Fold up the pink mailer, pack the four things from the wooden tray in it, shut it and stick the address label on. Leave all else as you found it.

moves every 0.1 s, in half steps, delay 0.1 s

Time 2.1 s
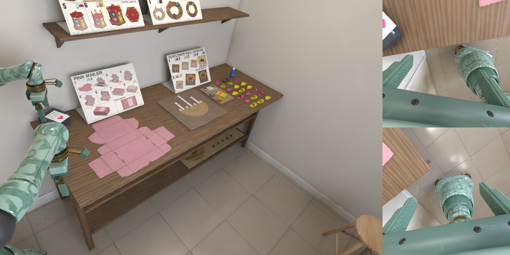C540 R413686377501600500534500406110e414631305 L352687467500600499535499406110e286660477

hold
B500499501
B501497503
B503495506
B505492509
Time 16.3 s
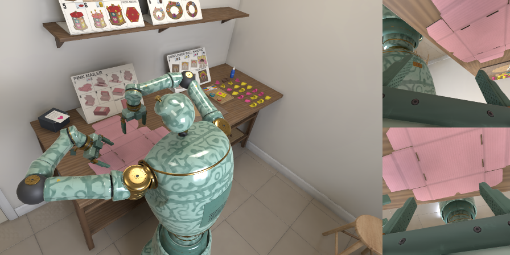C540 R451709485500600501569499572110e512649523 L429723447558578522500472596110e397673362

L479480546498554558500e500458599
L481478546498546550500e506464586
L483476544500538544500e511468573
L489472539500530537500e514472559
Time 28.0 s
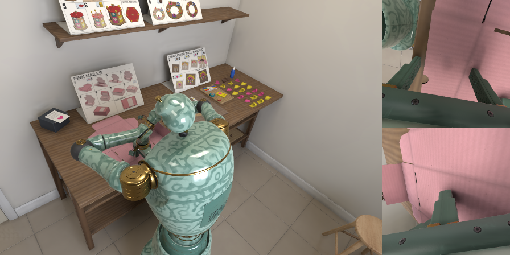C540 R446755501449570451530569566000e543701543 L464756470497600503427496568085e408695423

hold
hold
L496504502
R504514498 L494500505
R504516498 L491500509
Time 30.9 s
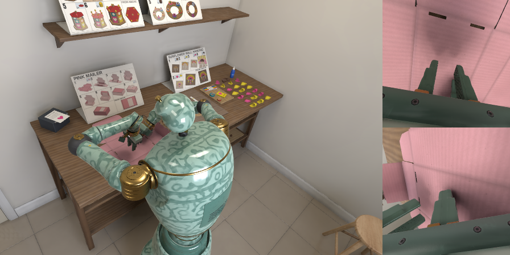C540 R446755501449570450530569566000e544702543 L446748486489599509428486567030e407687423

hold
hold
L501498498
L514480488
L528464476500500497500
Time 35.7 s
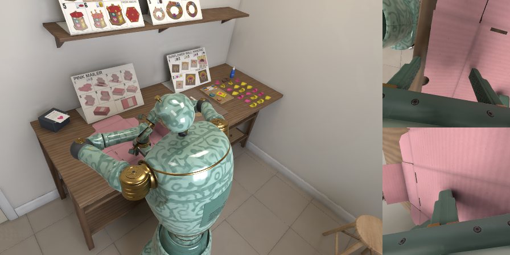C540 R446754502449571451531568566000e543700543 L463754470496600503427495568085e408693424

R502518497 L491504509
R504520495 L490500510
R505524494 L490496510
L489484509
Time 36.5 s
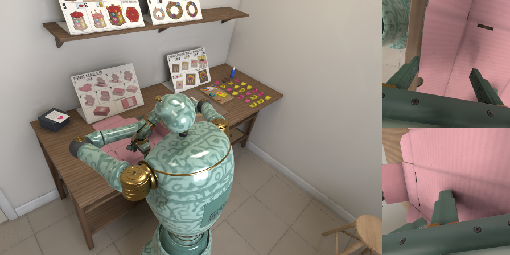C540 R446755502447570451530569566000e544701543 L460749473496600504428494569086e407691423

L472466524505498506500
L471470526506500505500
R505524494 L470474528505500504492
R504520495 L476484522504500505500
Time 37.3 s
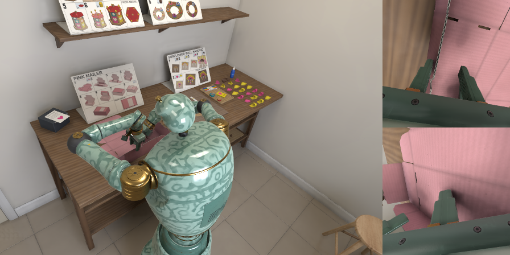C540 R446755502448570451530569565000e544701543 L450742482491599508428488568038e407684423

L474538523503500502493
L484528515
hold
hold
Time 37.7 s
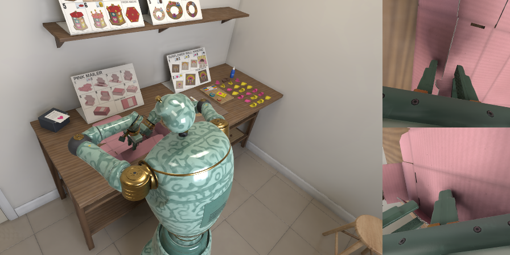C540 R446755502448570451531569566000e544701543 L446747486491599510428487568031e407687423

hold
hold
L497504500
L510486490
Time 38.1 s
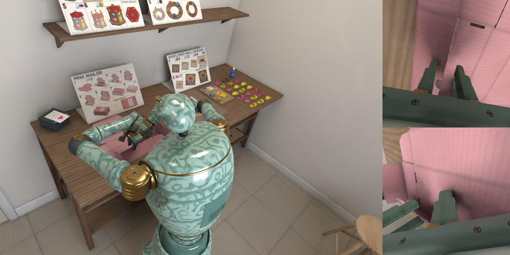C540 R446755502448570451531569566000e544701543 L446747486490599510428486568031e407687423

L524470478500500500500
L538468465
R501512498 L545474459498500499500
R501502498502500497500 L545472456497500498500
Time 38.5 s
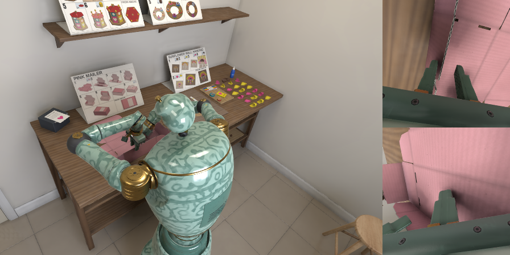C540 R446755502448570450531569566000e544701543 L452742480490599510428486568030e407684423

R503490502505502494500 L537466455497500498495
R517486515517508483500 L517474443497504498500
R532486528528516471500 L496488428497506498490
R537490534536520464500 L483496418497506498500
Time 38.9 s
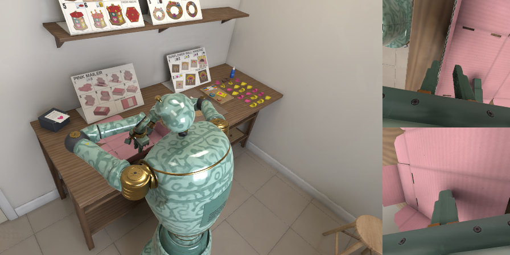C540 R449753504453578459539560570000e543697544 L458736469492599508429489569017e406681421

R537492537537522463500 L482500420497508500493e470506439
R538494540539522464500 L481506421496510499500
R537496537536520464500 L478516425496510499491
R527504524525514476500 L476540445495514496500
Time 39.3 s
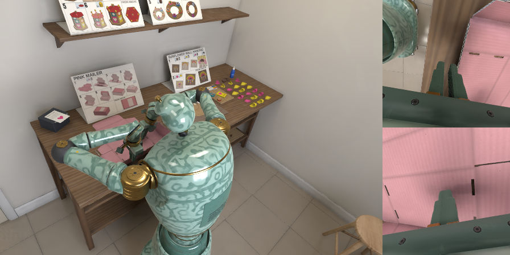C540 R456751512471595489562527573000e538682544 L453737453493600507433491574000e399682407

R512512511514506488500 L478558469494518495500
L487542488494512498500
hold
R503500500
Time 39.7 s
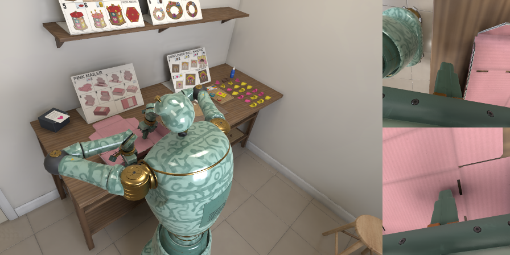C540 R459753515479598498568515572000e534678543 L449746447496600504440494580000e396686398

hold
hold
hold
R500508500 L493510502
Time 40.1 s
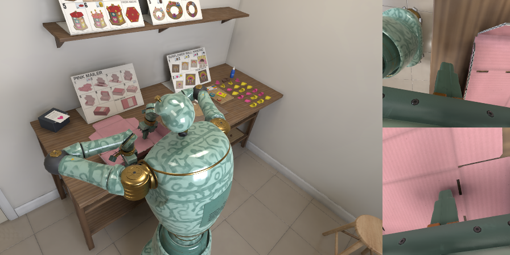C540 R459753515479598498568515572000e534678543 L449746447496600504440494580000e396686398

R502516501e496502499 L486520505
R502518501 L485518504
R500512500 L486512502
R500512500 L482508501500502500500
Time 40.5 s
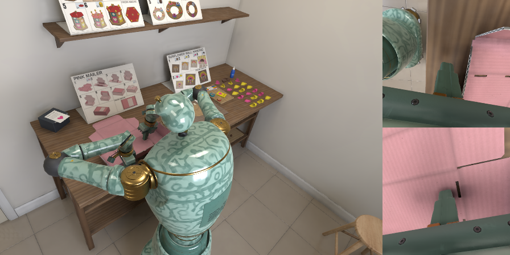C540 R459755515479598498568515572000e533678543 L447749447496600504440495580000e396688396

R500514500 L475508504500506500500
L465504511500524500500
L460498521499540502500
L465492531498550503500
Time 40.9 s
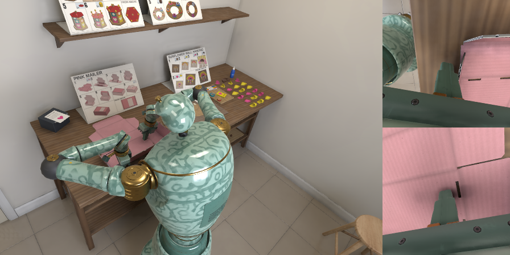C540 R459756515479598499568515572000e533678543 L441750449496600504451495587000e395687393

L472488542498556503500
L483488550498556503500
L492490556500556503500
L505494558500556503500
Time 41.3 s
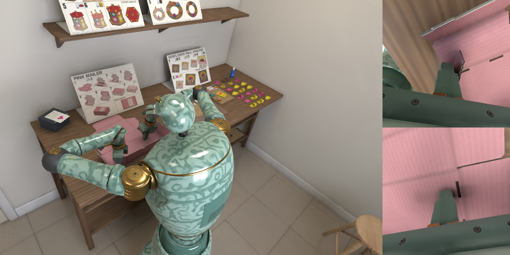C540 R459756515479598499568515572000e533678543 L436748458496600504490496599000e396682396

L516496553498556503500
L527500547498556503500
L538504540499556502500
L547510524499556502500
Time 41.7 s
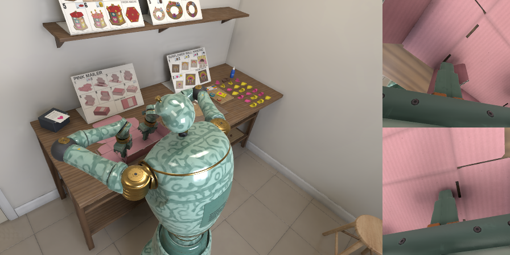C540 R459756515479598498568515572000e533678543 L440748469496600504531498595000e399679408

L549512511498554503500
L542510503499546502500
L532508496499536502500
L518506496500520500500
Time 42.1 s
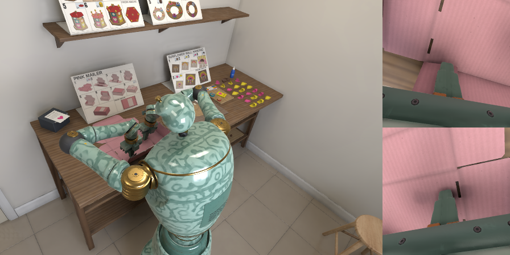C540 R459756515479598498568515572000e533678543 L449750471496600504564500577000e403678417

L506502499
hold
hold
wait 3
L494498501
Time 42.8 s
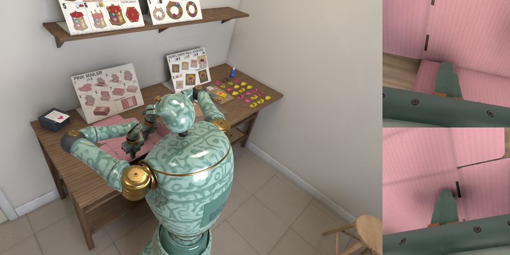C540 R459756515479598498568515572000e533678543 L451751471496600504568500573000e404678418

L467492501
R500512500 L441484496
R501506498 L432478470
R506492499500500497500 L435470453
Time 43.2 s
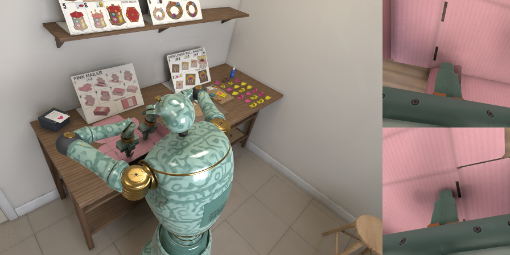C540 R459756515479598498567515572000e533678543 L442748470496600504568500573000e402676413

R518458499503500492500 L447458478500500503500
R532420496508500486500 L458448517502500504500
R544406495510500483500 L468446544502500504500
R551410491507500483500 L474454553503500502500
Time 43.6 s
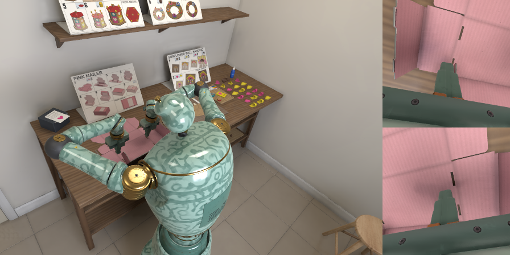C540 R464744515486599502568508573000e534672542 L431739468495600505568500573000e398670403

R568436475502498484500 L485478548508500499500
R582466459495498484500 L496502539512500497500
R591486450492500484500 L504518532514500495500
R592496448491500486500 L507530528515500493500
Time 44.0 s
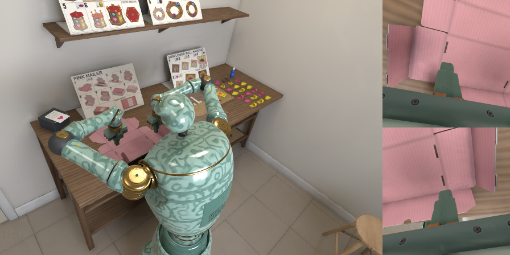C540 R479733508497600502568501573000e541661542 L428736478496599512568494573000e400669406

R585508448489500487500 L507546525514500495500
R570518455491500491500 L506560519512500497500
R543536472495500494500 L505566511
R517548487 L502560504504500498500
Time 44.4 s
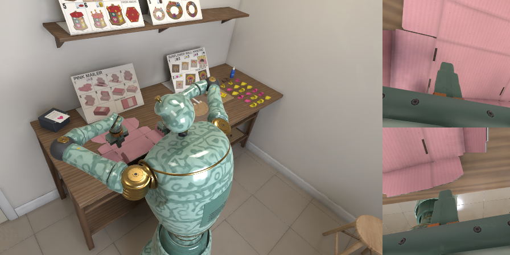C540 R495736499504600496568500573000e548663543 L430747483500598520568485572000e399677407

R504534495 L500536500
R501512498
R501500498
hold
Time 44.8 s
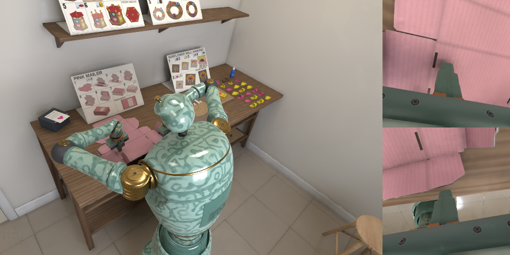C540 R496742498505600495568500573000e547667544 L430753483501598521568484572000e399682407

hold
hold
R500500500 L501500498
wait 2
R500498500
hold
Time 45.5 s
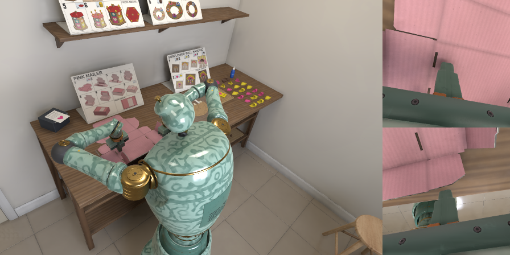C540 R496742498505600495568500573000e547667544 L430753483501598521568484572000e399682407

hold
R504518501 L500506503
R507536500 L500512503
R505532504502500501500 L500514503
R502518507502500504500 L500510500
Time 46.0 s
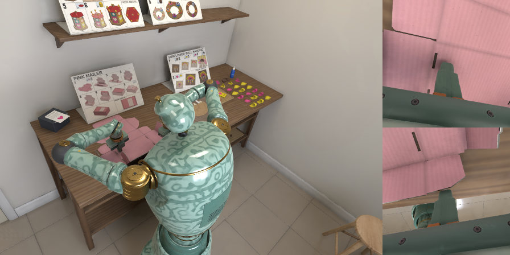C540 R496746498506600495568500573000e547669544 L430755483501598521568484572000e399683408

R501510508504500505500 L501508498
R502510511504500505500 L501508498
R501510518505500506500 L501508498
R503508527509500509500 L501510498
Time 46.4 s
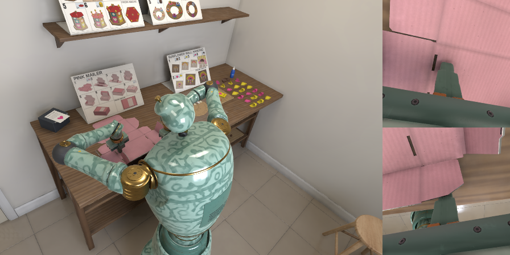C540 R497749500502600497568500573000e548671545 L430756484500598522568484572000e399684408

R493502537509500509500
R480494545506502505500
R465488538503502502500
R454486523502500501500
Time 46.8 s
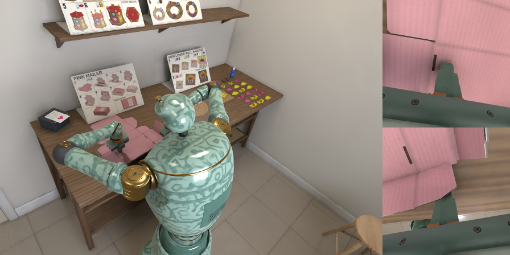C540 R495749507497600503569500573000e552670545 L430756483500598522568484572000e399684408

R447490508
R444494496
R445494487
R445496480
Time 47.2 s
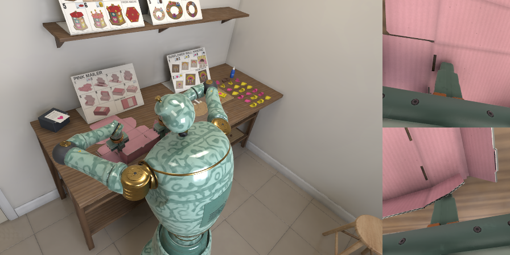C540 R485747510497600503569500573000e545669544 L430756484500598521568484572000e399684408

R449502468
R451506459
R464514451
R497500500500500500514 L497500500500500500500
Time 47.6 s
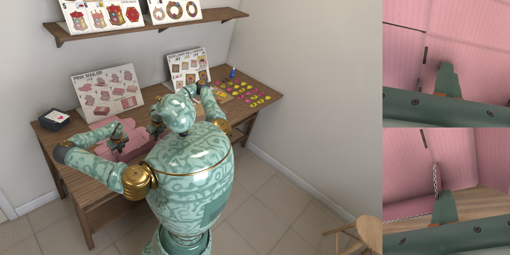C540 R476746505497600504568499573000e534669542 L430756483500598521568485572000e399684408

R500500500500500500505
R498500499
hold
hold
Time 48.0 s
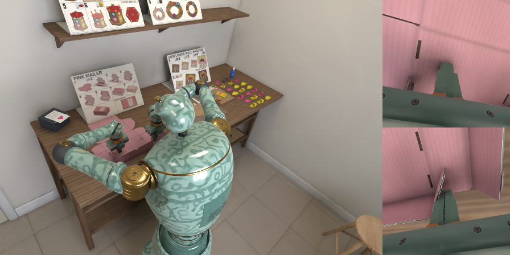C540 R476746505497600504569499573000e534669542 L429756483500598521568485572000e399684408

hold
R510502503499524502500 L500502500
R519504504499546502500 L501504498
R526504504498556503500 L503506500
